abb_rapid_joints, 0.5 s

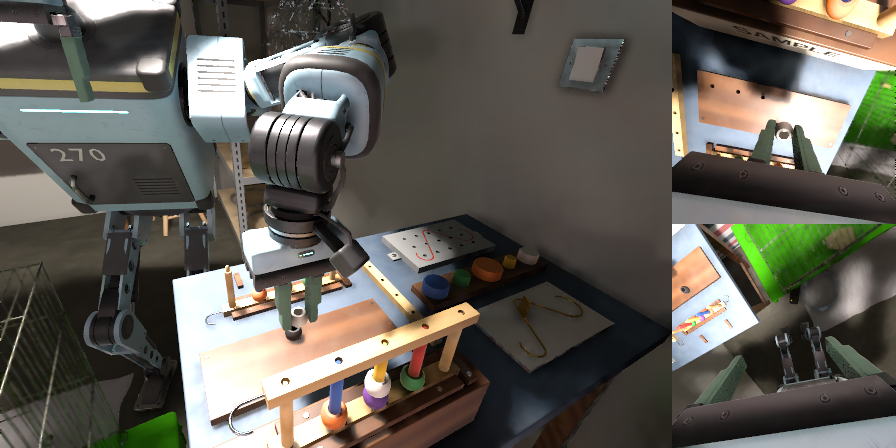R joints 144 1 -66 94 113 -112 101, 363 47 1080, 0 0 -100, 0 -100 0, 110. L joints -25 130 47 91 110 -72 46, 562 366 851, 1 0 -100, 28 -96 0, 24. Torso joints 304. Base. Camera 867 341 1153, -85 19 -48, 18 98 5
T_ROB_R: MoveAbsJ [143.5,1.5,-65.6,93.9,113.2,-111.9,101.3], vmax, fine, tool0;
T_ROB_R: g_MoveTo 110.0;
T_ROB_L: MoveAbsJ [-25.2,130.3,47.1,90.7,110.1,-72.4,46.4], vmax, fine, tool0;
T_ROB_L: g_MoveTo 23.9;
Set_torso [304.0];
Set_base [0.0,0.0,0.0];

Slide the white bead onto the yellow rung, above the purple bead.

T_ROB_L: MoveAbsJ [-10.5,117.0,42.7,115.0,105.3,-77.7,57.8], vmax, fine, tool0;
T_ROB_L: g_MoveTo 20.9;
Set_base [0.0,-0.2,0.0];
